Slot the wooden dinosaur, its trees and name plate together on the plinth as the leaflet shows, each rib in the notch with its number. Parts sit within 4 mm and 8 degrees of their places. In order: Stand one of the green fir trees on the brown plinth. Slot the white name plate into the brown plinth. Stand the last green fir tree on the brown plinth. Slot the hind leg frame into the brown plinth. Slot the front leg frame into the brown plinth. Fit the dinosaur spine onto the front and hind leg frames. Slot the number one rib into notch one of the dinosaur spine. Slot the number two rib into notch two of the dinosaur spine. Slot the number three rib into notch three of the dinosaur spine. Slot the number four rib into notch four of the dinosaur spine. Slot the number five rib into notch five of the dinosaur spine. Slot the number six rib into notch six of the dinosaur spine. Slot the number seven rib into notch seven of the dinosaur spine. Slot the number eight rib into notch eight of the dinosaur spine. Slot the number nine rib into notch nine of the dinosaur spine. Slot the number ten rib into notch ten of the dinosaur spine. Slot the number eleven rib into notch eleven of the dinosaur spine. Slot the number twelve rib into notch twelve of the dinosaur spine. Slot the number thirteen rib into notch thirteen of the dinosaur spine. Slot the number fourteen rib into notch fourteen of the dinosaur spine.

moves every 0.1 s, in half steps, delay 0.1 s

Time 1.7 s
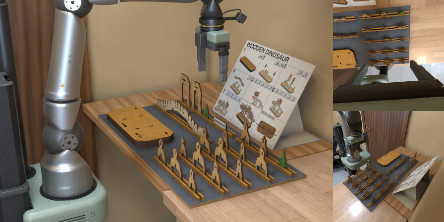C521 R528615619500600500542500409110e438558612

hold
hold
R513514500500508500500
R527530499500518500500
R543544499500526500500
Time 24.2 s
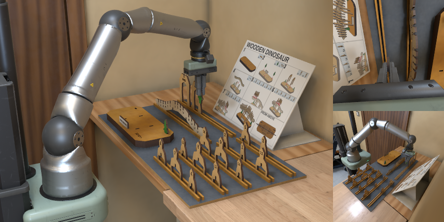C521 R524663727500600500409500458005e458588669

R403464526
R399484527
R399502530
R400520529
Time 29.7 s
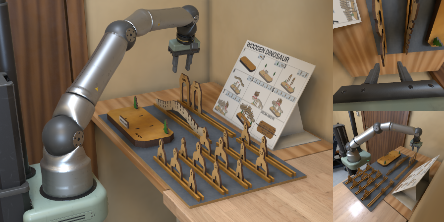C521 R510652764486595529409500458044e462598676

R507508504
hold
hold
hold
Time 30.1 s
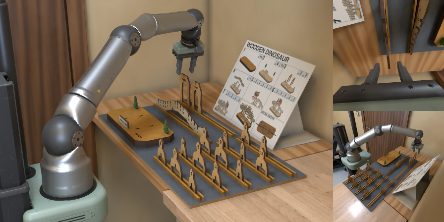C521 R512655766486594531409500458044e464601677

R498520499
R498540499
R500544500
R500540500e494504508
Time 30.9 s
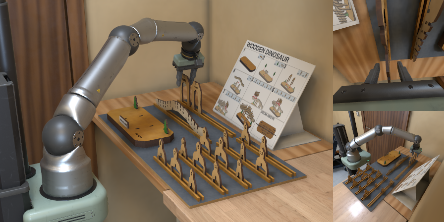C521 R512666766485594531409500458044e463602678

hold
hold
R500500500500500500460
R500500500500500500460
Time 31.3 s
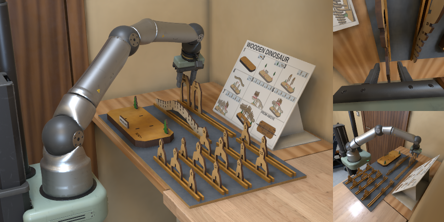C521 R512667766485594531409500458030e463602678

R500500500500500500470
hold
hold
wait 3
R500478500
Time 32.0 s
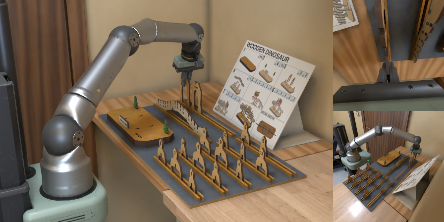C521 R512667766485594531409500458006e463602678

R498456499500498500500
R491450492500492500500
R482456485500484500500
R469460474500474500500
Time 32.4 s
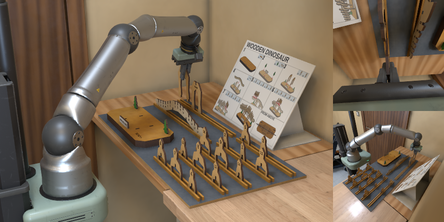C521 R510658764484594530412500452006e462599676

R461464465500466500500
R458470463499464502500
R458474463499464502500
R458480463500462500500
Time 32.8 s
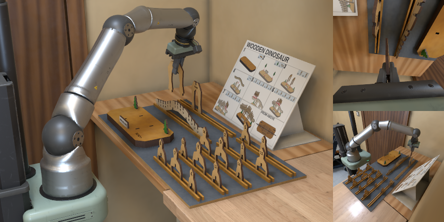C521 R503652757477594526425500434006e460592672

R458482463500462500500
R460486461499462502500
R460490461499462502500
R460494461500464500500
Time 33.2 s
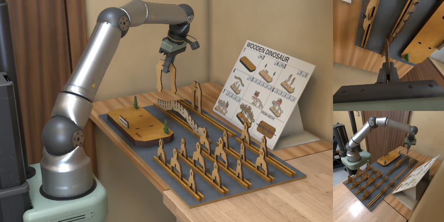C521 R494648749470594518447500415006e457585667

R458498463500464500500
R461504462500462500500
R461508462500462500500
R460512461497462500500
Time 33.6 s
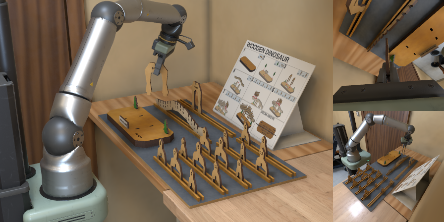C521 R485648740467594510473501404006e453580662

R460514461497464500500
R461520462500464500500
R462520461500462500500
R461522462500462500500
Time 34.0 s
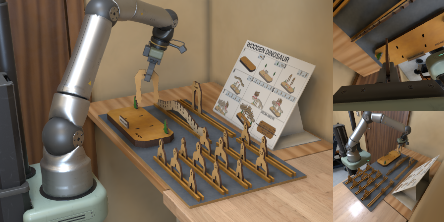C521 R476652732465594500501500400006e450576658

R463524464500464500500
R462522461500464500500
R464520462500464500500
R470518470500470500500
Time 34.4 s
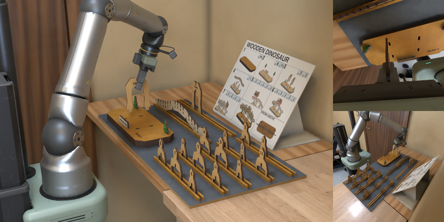C521 R467658722467594489532500405006e446572654

R478514479499478502500
R489506488
R497502497498498499500
R500500500
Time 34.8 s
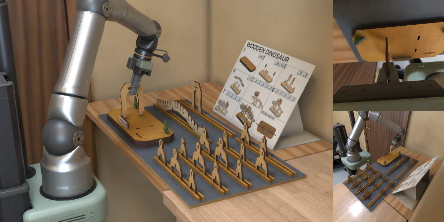C521 R464659720468594485542500409006e445571653

R502500501500500500500
hold
R500500500
R498506499
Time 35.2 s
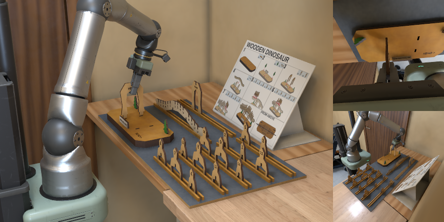C521 R464659720469594485542500409006e445571653

R498510499
R500508500
R500504503
R500502503
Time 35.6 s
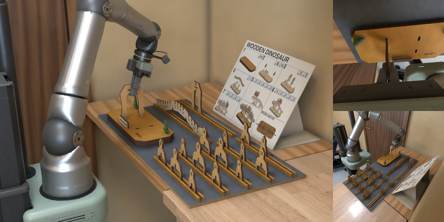C521 R464661720468594485542500409006e445571653

R499500504
R499500504
R496500505
hold
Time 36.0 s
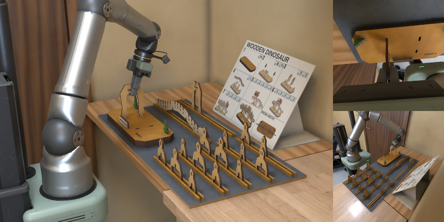C521 R464661720469594485542499409006e445572654

R496500505
R499502504
hold
R499504502
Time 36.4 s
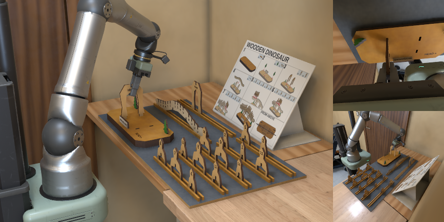C521 R463661720469594484542499409006e445572654

R500506500
R500504500
hold
hold
R500508500
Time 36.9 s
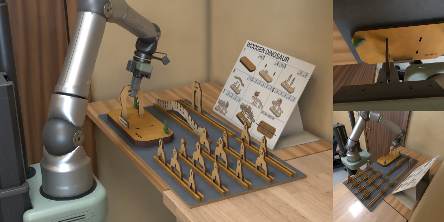C521 R464662720469594485542499409006e445572654

R500514500
R500510500
R500504500500500500510
hold
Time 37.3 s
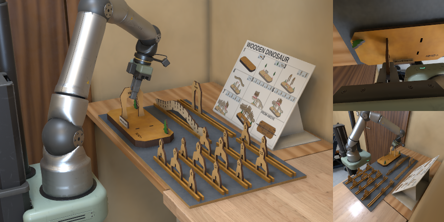C521 R464664720469594485542499409006e446572655

hold
hold
R500494500
R500472500
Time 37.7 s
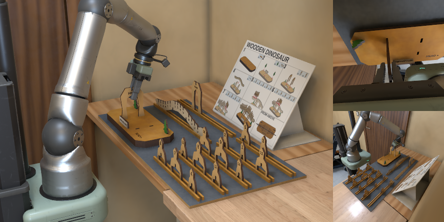C521 R464664720469594485542499409016e446572655

R501448498
R503434500500502500500
R509430505500506500500
R528436513501516496500
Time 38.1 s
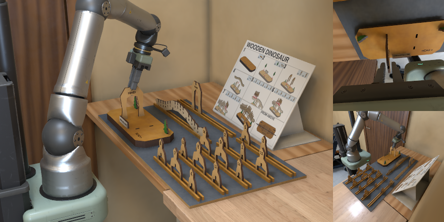C521 R464652720469594485541499409016e444570652

R547448519502526491528
R558464525502532491500
R561478527503534490500e507512516
R563490527502534488500e507514519
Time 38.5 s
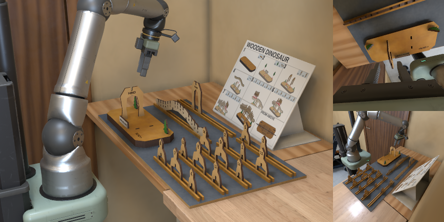C521 R474642725472596493522499402044e446570651

R562498526502534488500
R565508525501536490500
R565514525501536490500
R563520527500536487500
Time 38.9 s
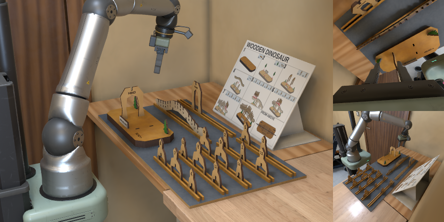C521 R488642730479598500495499400044e449574656

R563522524499536489500
R563524524499534489500
R564526523497534487500
R562526523496534489500
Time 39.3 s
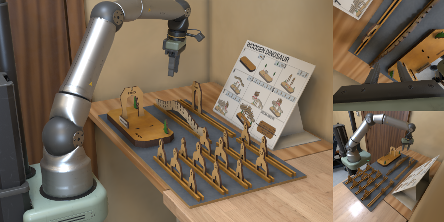C521 R504648736489599503465499406044e454582664

R563526524496534489500
R563526524496536489500
R562522523495534491500
R551518517495526493500
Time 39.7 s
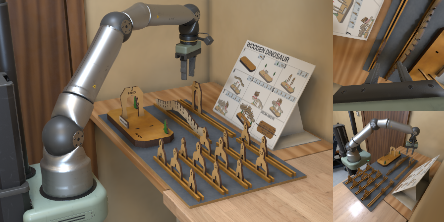C521 R516653741497600502444500417044e459589670

R537516512497520495500
R516508506
hold
hold
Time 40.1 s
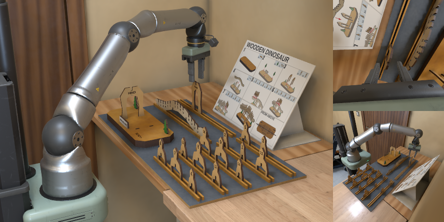C521 R523655743500600500435500424044e464598675

hold
hold
R500520500500516500500
R500538500500532500500
R500544500500536500500
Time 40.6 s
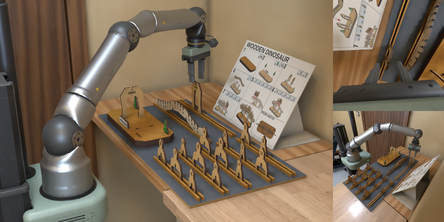C521 R523658743500600500429500430044e463598676

R500540500500536500500
R500532500500538500500
R500524500500536500500
R500514500500520500500
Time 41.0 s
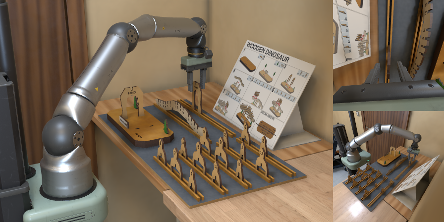C521 R523666743499600500414500450044e462599677

R500510500500506500500
hold
hold
R500500500500500500460
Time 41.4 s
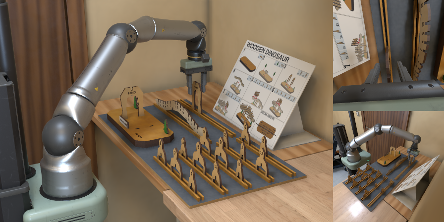C521 R523668743499600500409500458044e462599677

R500500500500500500460
R500500500500500500461
hold
hold
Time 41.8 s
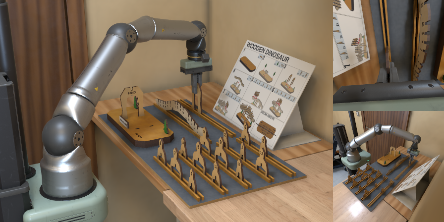C521 R523668743500600500409500458005e462599677

hold
R500478500
R500456497500498500500
R496446486500492500500
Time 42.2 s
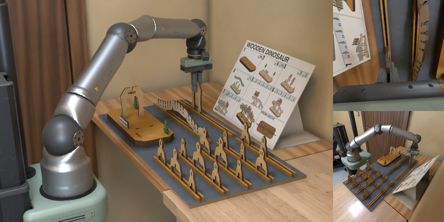C521 R523665743500600500409500458006e462599677

R491448474500484500500
R485450459500474500500
R480452449500466500500
R477456444499464502500
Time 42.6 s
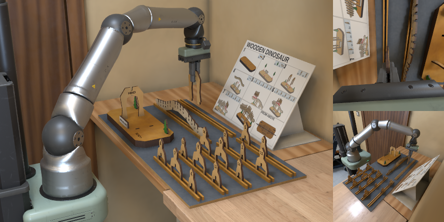C521 R520652735500600500419500442006e457588669

R474462447499464502500
R473468448500462500500
R470472449500462500500
R467480452498464499500
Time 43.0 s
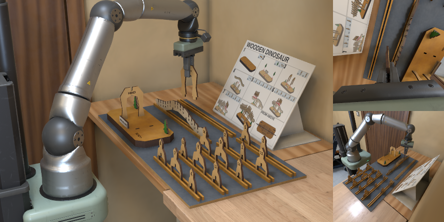C521 R514645723500600500439500421006e451576658

R468488455500464500500
R466496456499462502500
R463504456499462502500
R460512461500464500500
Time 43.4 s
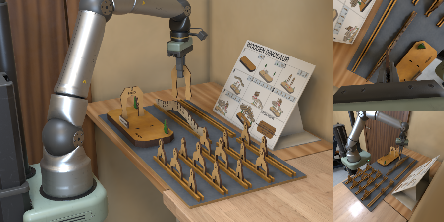C521 R507644714500600500460500408006e447570651

R460514461500464500500
R458520463500462500500
R456524466500464500500
R454526467500464500500
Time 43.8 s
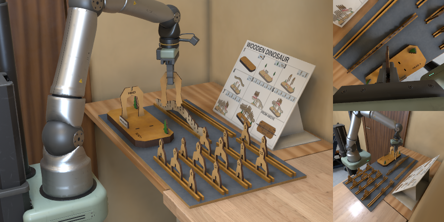C521 R497648705500600500491500400006e440564639

R452528470497464500500
R449530470497464500500
R448530472500462500500
R447526474500462500500
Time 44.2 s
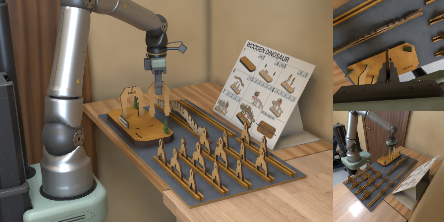C521 R487654699500600499516499401006e437562634

R445524478500464500500
R454520483500472500500
R469516487499480502500
R484510494499490502500
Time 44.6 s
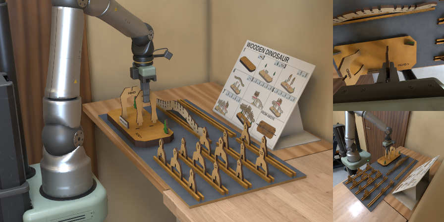C521 R476659695501600500539500408006e433560627

hold
hold
hold
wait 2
R500506500
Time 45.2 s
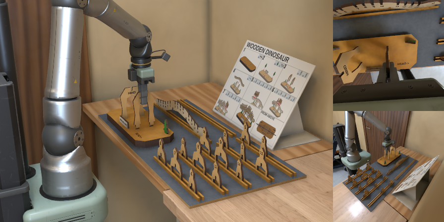C521 R475660694500600499541499409006e433559627

R500510500
R499508502
R499504502
R499502502
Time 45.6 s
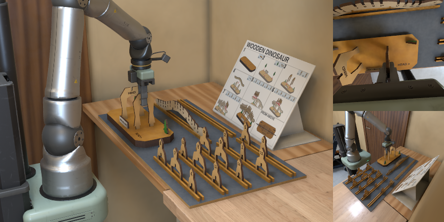C521 R475661695500600499541499409006e433560628

R497502503
R499502504
R499502504
R499500504
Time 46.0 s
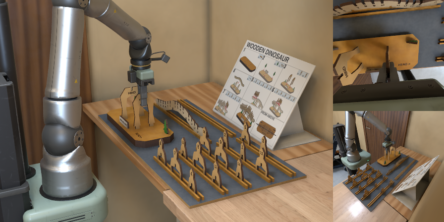C521 R475662695500600499541499409006e433560628

R496500505
hold
R498502506
R499504502
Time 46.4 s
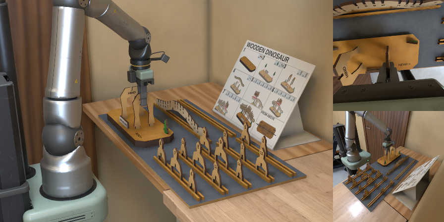C521 R475662695501600498541498409006e433560629

R501506498
hold
R501502498
hold
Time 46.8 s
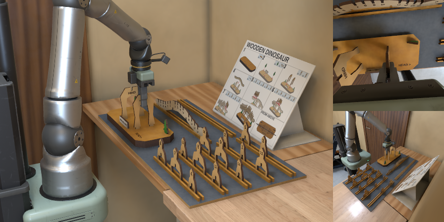C521 R475663695500600499541499409006e433560629

hold
R500506500
R500512500
R501510498
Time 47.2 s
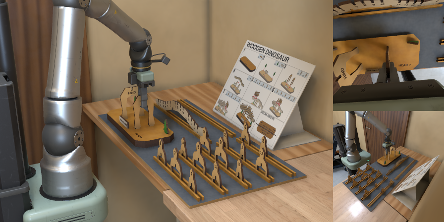C521 R475664695500600499541499409006e433560629

R500504500500500500510
hold
R500500500
hold
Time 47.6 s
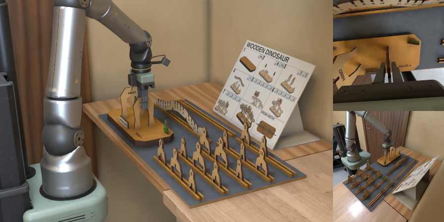C521 R475665695500600499541499409016e434560629

R500494500
R500472500
R500446500
R506432502500508500500
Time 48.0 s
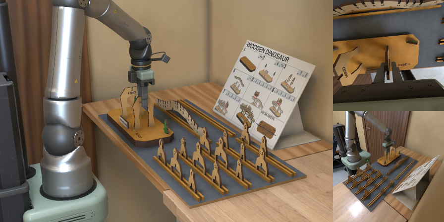C521 R475660695500600499541499409016e433560628

R511428509500516500518
R518438515500526500500
R524452518500534500500
R527468520499536502500
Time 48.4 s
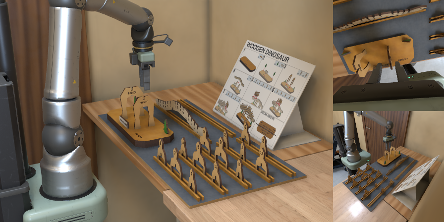C521 R478646697500600499527499404034e432559625

R526482519500538500500
R526494519500538500500
R525502521500536500500
R526512522500536500500
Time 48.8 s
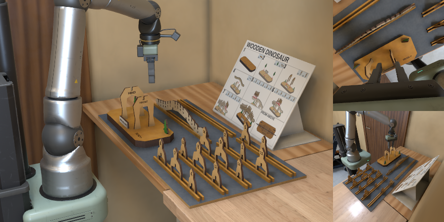C521 R484642701499600499499499400034e434560629

R526516519500538500500
R527522520501538498500e509510533
R526528522501536498500
R525530521500536500500
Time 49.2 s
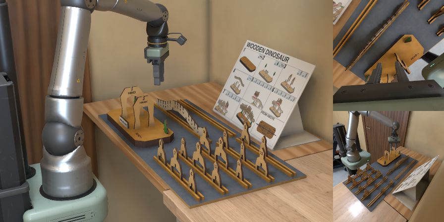C521 R490647706500600499471499404034e437562636

R527532517500536500500
R526534519501536498500
R525534521501538498500
R525534521500538500500
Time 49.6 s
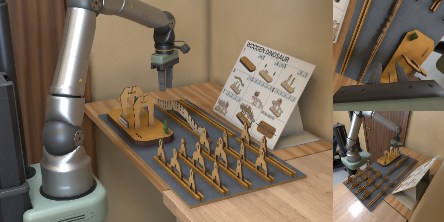C521 R495654710500600500445500416034e440565644

R527534520500536500500
R527534520501536498500
R526532519501536498500
R526530519500536500500
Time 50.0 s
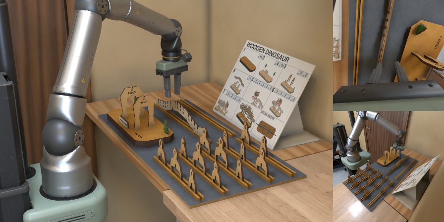C521 R502662715500600500422500438034e445571653

R525526521500536500500
R520520517501530498500
R514516512501520498500
R507508504500510500500
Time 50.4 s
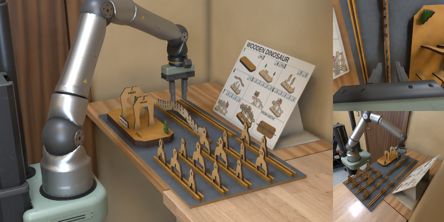C521 R506666719500600500410500455034e447574658

R502502501
hold
hold
hold
R500516500
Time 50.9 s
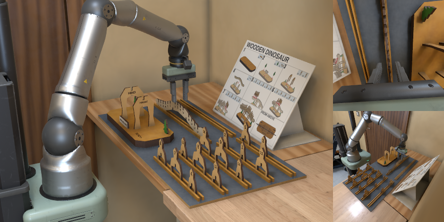C521 R506667719500600500409500458034e447575659

R500532500
R500538500
R500532500
R500526500
